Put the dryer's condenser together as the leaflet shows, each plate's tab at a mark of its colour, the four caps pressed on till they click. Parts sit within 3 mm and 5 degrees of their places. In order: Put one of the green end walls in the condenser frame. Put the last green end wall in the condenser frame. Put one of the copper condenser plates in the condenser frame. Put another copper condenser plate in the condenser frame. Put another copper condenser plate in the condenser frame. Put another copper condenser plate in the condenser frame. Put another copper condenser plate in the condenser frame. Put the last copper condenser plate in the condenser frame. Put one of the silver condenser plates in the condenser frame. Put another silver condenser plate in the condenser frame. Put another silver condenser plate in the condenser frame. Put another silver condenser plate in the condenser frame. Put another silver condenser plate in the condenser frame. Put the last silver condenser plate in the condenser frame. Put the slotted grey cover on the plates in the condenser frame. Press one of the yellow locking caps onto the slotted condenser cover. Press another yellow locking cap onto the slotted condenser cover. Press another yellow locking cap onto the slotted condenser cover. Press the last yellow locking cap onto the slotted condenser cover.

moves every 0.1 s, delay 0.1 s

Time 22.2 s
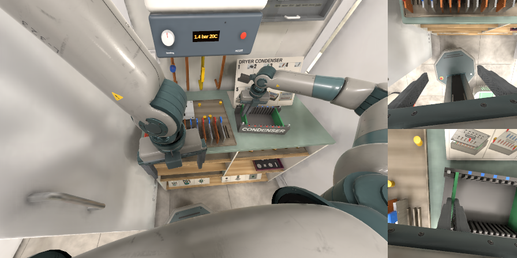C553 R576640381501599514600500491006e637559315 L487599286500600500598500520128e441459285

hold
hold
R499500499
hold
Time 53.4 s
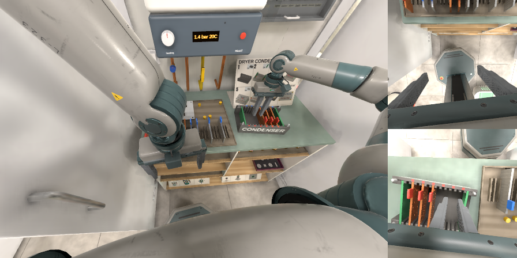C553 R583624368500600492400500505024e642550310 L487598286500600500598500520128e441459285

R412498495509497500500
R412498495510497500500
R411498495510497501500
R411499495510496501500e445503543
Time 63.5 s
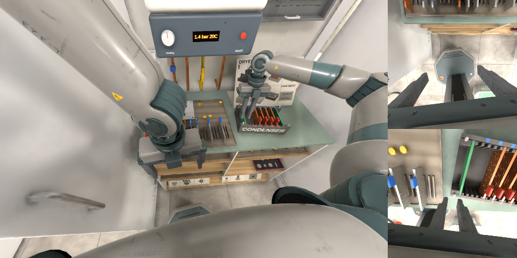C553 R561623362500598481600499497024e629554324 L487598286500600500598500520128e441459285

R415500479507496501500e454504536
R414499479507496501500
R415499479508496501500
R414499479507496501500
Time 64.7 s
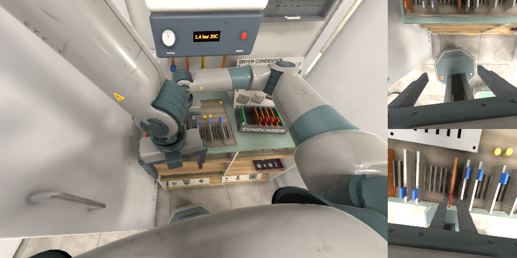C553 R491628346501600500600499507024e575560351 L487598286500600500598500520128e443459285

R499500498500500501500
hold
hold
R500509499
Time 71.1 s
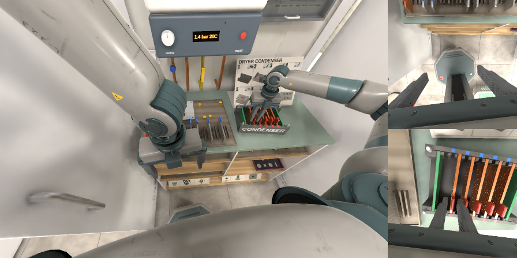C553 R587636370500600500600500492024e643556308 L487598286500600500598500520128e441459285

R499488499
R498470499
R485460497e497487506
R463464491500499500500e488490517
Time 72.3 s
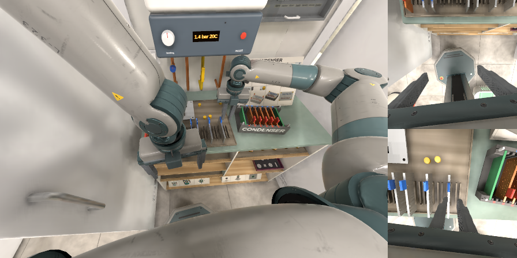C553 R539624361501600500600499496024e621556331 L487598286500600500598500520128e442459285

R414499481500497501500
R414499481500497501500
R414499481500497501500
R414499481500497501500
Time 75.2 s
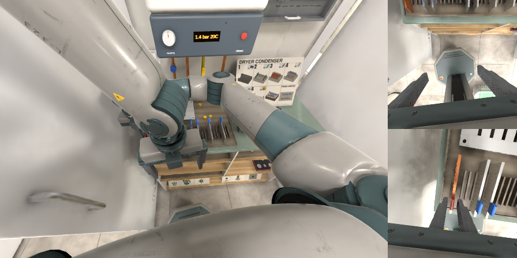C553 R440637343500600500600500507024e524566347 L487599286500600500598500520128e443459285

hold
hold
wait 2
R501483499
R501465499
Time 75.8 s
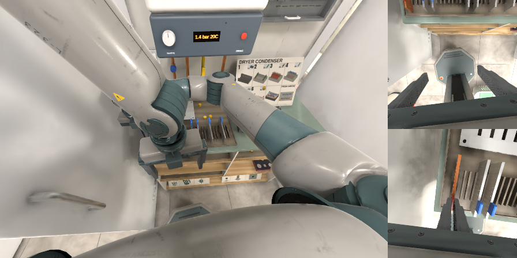C553 R440637343500600500600500507006e524566347 L487599286500600500598500520128e443459285

R500443499
R503431499
R519432502
R538442507499501500500
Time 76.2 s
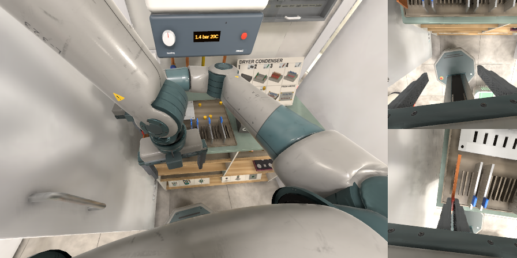C553 R440619343500600500600500507006e526554349 L487599285500600500598500520128e443459285

R558463512
R573481515498502500500
R581493517498502499500
R584497517498503499500
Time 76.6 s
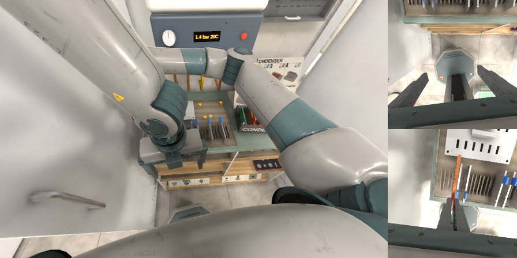C553 R455607346499600500600501506006e540549352 L487599286500600500598500520128e443459285

R584498517498503499500
R583499516498503499500
R583500516498503499500
R584500516498503499500
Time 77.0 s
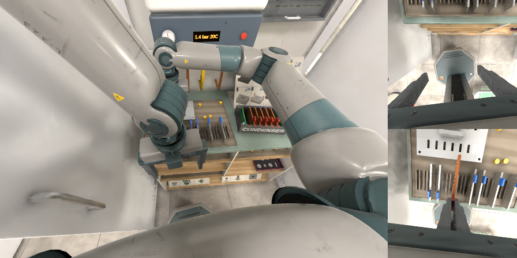C553 R486606352499600498600501503006e574551352 L487599285500600500598500520128e442459285

R584500517498503499500
R583499517498503499500
R582499517498503499500
R582498517499503499500
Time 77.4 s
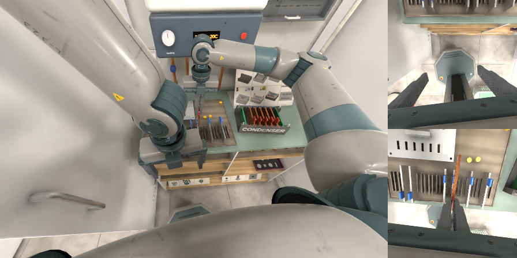C553 R513607358499600495600501499006e599551344 L487599286500600500598500520128e442459285

R582498517499503499500
R582498516499503499500
R582499516499503499500e556497462
R582499517499503499500e552494461
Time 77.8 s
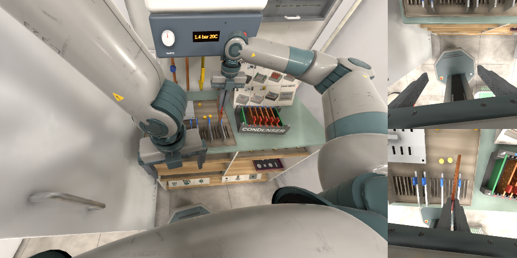C553 R541606363499600494600501496006e620551332 L487599286500600500598500520128e442459285

R582499517499502499500
R579500516499502499500
R568509513
R554517510
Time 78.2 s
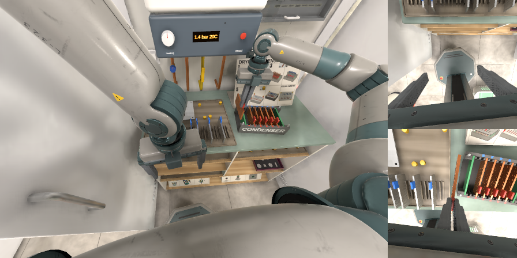C553 R565607368499600492600501493006e632550322 L487599286500600500598500520128e442459285

R534516506500501499500
hold
hold
hold
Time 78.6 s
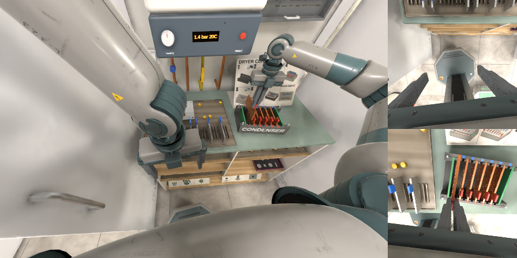C553 R579612371499600492600500492006e638551315 L487599286500600500598500520128e441459285

hold
hold
R499509498
R498519499501500500500
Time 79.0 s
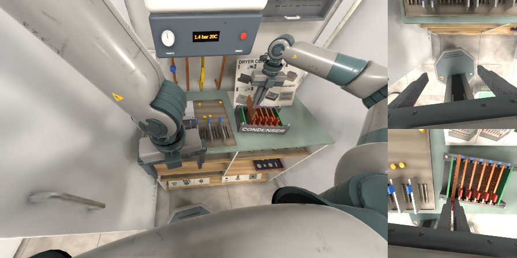C553 R579612371499600492600500492006e638552315 L487599286500600500598500520128e442459285

R498524499
R498522499
R499516501
R499512502502500500500
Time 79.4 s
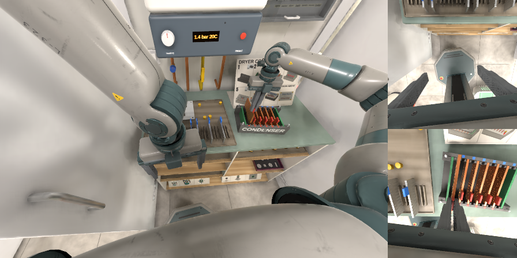C553 R579619371499600492600500492006e638554315 L487599286500600500598500520128e442459285

R500515500505500500500
R499522496508500500500
R499530495508500500500
R499534496
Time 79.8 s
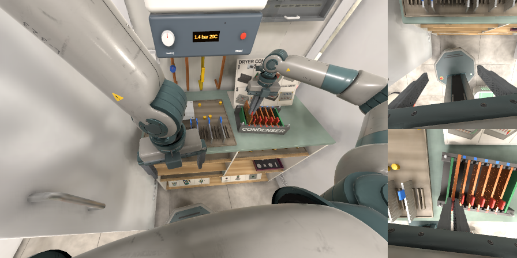C553 R579626371500600498600500492006e640557312 L487599286500600500598500520128e442459285

R499531497
R499523498
R499513499
hold
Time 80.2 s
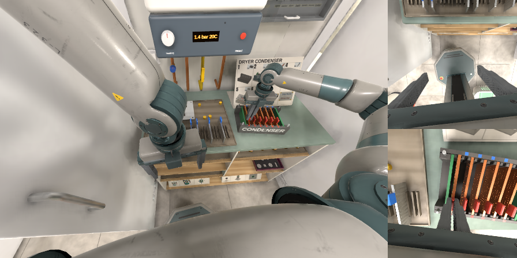C553 R579635370500600500600500492006e640559311 L487599286500600500598500520128e441459285

hold
hold
hold
R499499499500500500518
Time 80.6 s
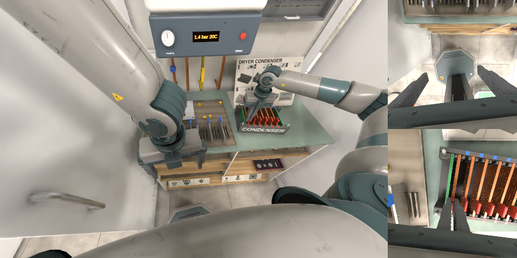C553 R579637371500600501600500492006e640560311 L487599286500600500598500520128e442459285

hold
hold
hold
R500495498
R499481499e500490502
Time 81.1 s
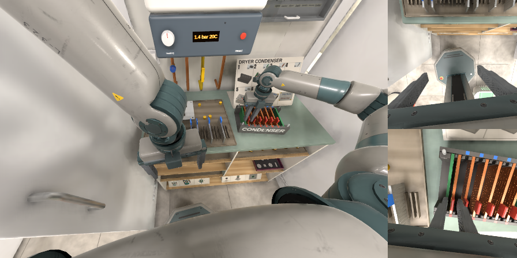C553 R579637370500600501600500492024e640560311 L487599286500600500598500520128e442459285

R496465499
R480461498500498499500
R462467497500496499500
R445480497499494499500
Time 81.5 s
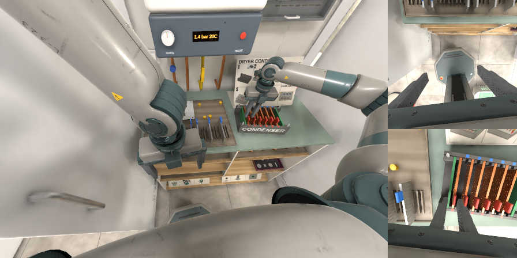C553 R574626370500600501600500494024e638556315 L487598286500600500598500520128e441459285

R436490497499493500500
R433497496499492500500
R433501496500492500500
R440508496500493500500
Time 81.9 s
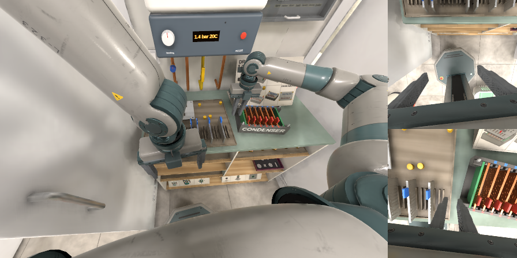C553 R556624370500600500600500501024e629557324 L487598286500600500598500520128e441459285

R449515496500495500500
R467514497
R482509498
hold
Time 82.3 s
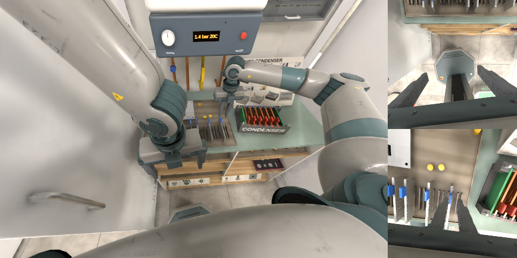C553 R540628370501600499600499506024e616561334 L487598286500600500598500520128e442459285

hold
hold
hold
R499507499
R500516499501500500500
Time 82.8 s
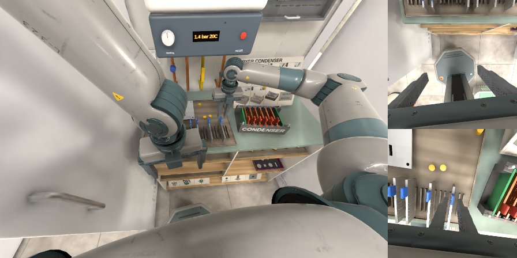C553 R539629370500600500600500507024e616562334 L487598286500600500598500520128e442459285

R500520498
R500518498
R500512499
R499505499
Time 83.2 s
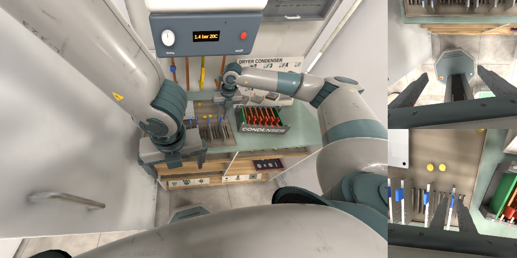C553 R540635370500600500600500507024e616565333 L487598286500600500598500520128e442459285

R499501499
hold
R499499499500500500476
hold
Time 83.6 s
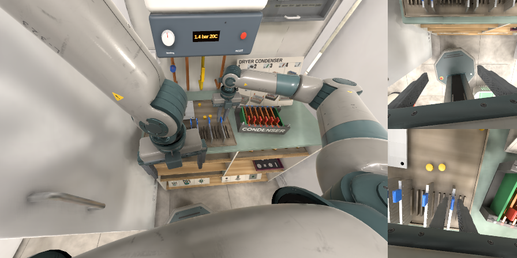C553 R540636370500600500600500507019e616565333 L487598286500600500598500520128e442459285

hold
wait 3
R500483498
R500466498e500483503
R500444499e501472504
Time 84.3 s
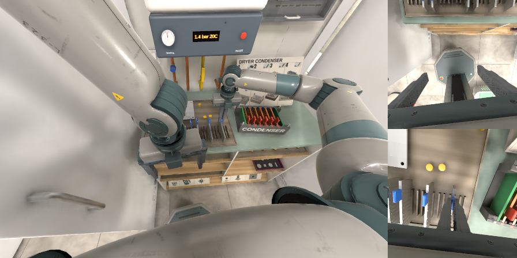C553 R540634370500600500600500507006e616563333 L487598286500600500598500520128e442459285

R502432499e501467504
R516432502500500500500e510468497
R535442507500501500500e521472488
R556462511501502500500e534481476
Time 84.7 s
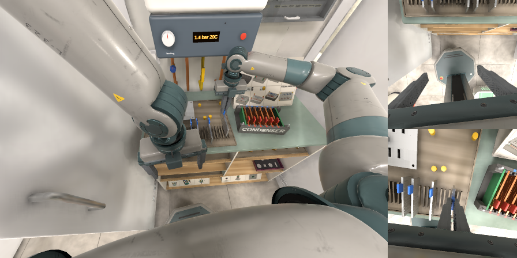C553 R541616370500600501600500507006e617555334 L487599286500600500598500520128e442459285

R571480514502503500500e543489466
R579491516502504500500
R582496516503505500500
R582497517503505499500
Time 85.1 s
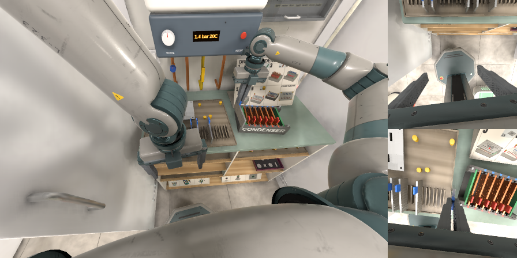C553 R565606375499600502600501503006e634549320 L487598286500600500598500520128e441459285

R582498516503505499500
R582498516503505499500
R583498516503505499500
R583498516503505499500
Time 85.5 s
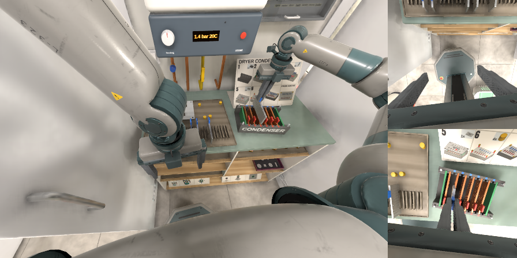C553 R593606380500600505600501498006e644549307 L487598286500600500598500520128e441459285

R580500516503504499500e516495477
R568509514502503499500
R553516511502502499500
R533516506
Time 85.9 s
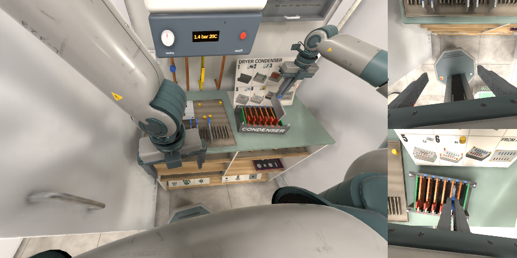C553 R618608385500600507600501493006e648549301 L487599286500600500598500520128e441459285

hold
hold
hold
hold
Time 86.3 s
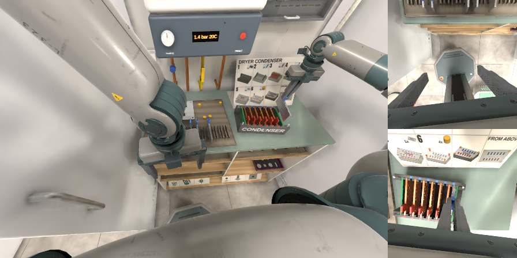C553 R624611387501600509600500493006e648549299 L487599286500600500598500520128e441459285

hold
R499510498
R499520498499501500500
R499525498
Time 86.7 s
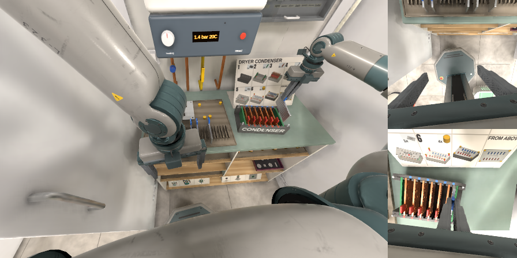C553 R624614386501600508600500492006e649550300 L487599286500600500598500520128e441459285

R499522499
R499516497
R499511495500500501500
R499514497496500501500
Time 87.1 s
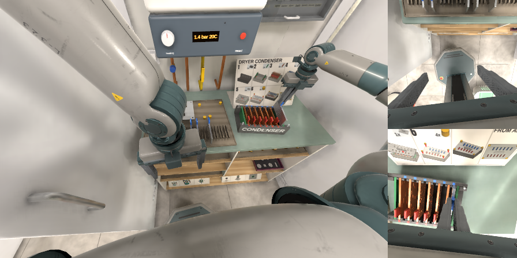C553 R624621386501600507600500492006e648551299 L487599286500600500598500520128e441459285

R499521501493500501500
R499530503492500500500
R499535501
R499531500
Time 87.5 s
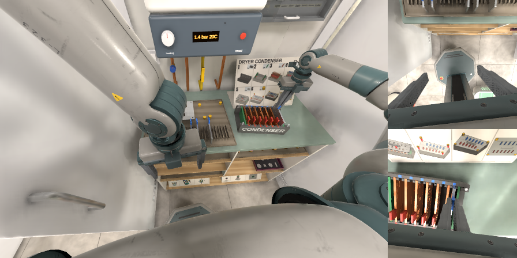C553 R624630387500600500600500492006e645555304 L487599286500600500598500520128e441459285

R499523498
R499512498
R499505499
hold
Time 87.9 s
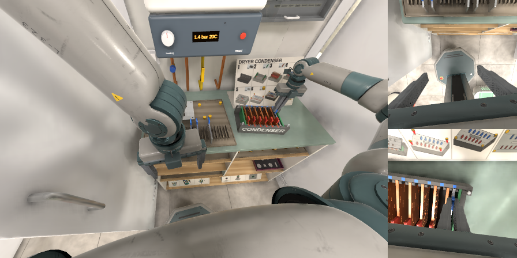C553 R624636387500600500600500492006e645557305 L487599286500600500598500520128e441459285

R499500499
hold
hold
R499499499
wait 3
R499499499500500500518
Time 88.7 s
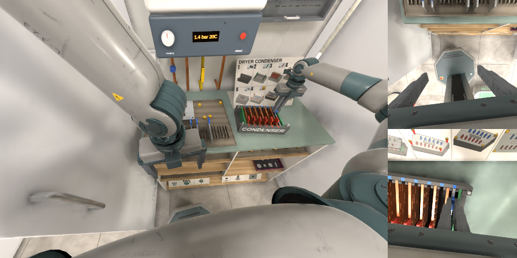C553 R624636387500600500600500492006e645557305 L487599286500600500598500520128e441459285

hold
hold
hold
R499491498
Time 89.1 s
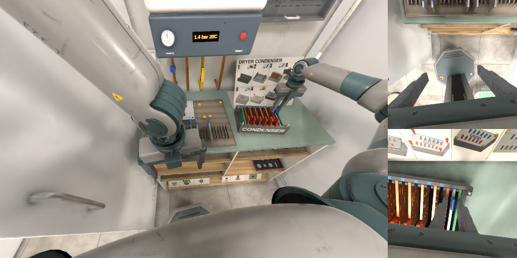C553 R624636387500600500600500492024e645557305 L487599286500600500598500520128e441459285

R498475498
R489463497
R468464493500499500500
R447474488500498500500
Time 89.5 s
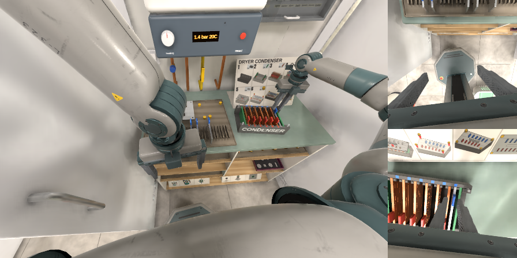C553 R621628386500600500600500492024e645554305 L487599286500600500598500520128e441459285

R430485485500497500500
R422493483500497500500
R418497483500496500500
R417498482499496501500e477506528
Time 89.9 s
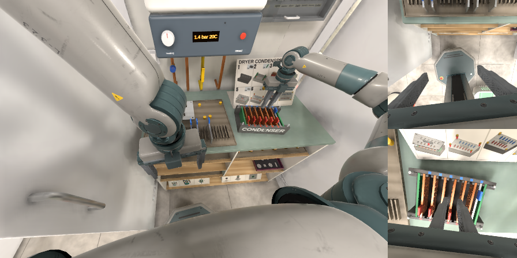C553 R597624382501600501600499495024e642555310 L487599286500600500598500520128e441459285

R416499481499496501500e473506531
R417499482499496501500e469504534
R416499482500496501500e464506536
R417498482500495500500
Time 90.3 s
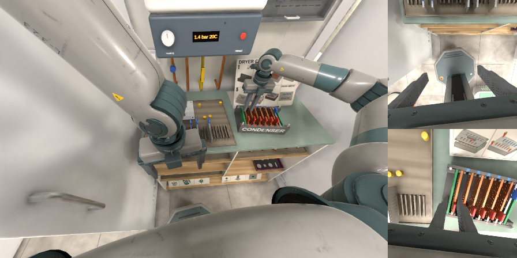C553 R573624378500600500600500499024e635556317 L487599286500600500598500520128e442459285

R417498481500495500500
R417499482500496500500
R417499482500496501500
R422503483
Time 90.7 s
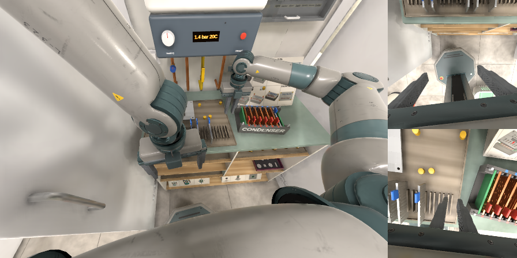C553 R542624372500600500600499505024e617560333 L487599286500600500598500520128e442459285

R433510485500498501500
R449515488
R470512492
R486506495
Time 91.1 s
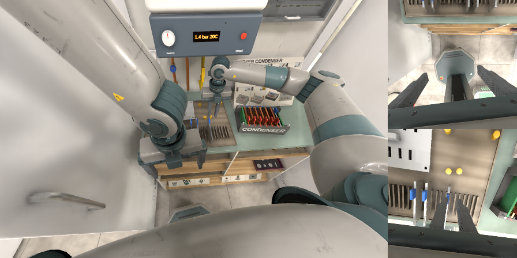C553 R524628369500600500600500506024e604564341 L487599286500600500598500520128e442459285

hold
R498500499500499500500
R499499499
hold
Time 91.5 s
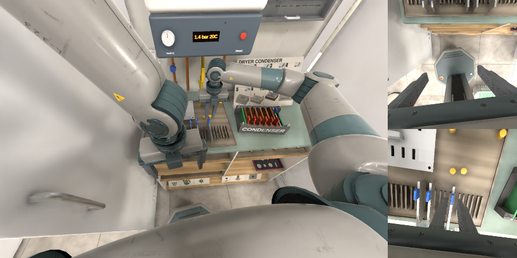C553 R523629369500600500600500507024e602564341 L487599286500600500598500520128e442459285

R499499499
R499506499
R500515499
R500520498
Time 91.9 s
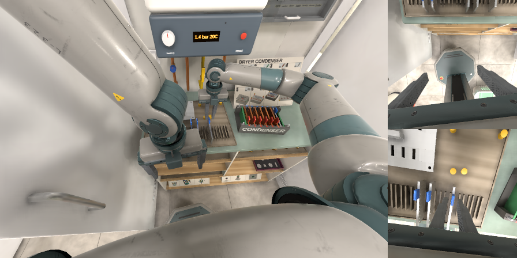C553 R523631369500600500600500507024e603565341 L487599286500600500598500520128e442459285

R499519499
R499513498
R499506499
hold
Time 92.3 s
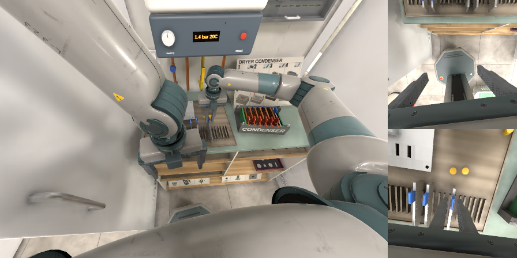C553 R523636368500600500600500507024e602568340 L487599286500600500598500520128e442459285

hold
R500499499500500500476
hold
hold
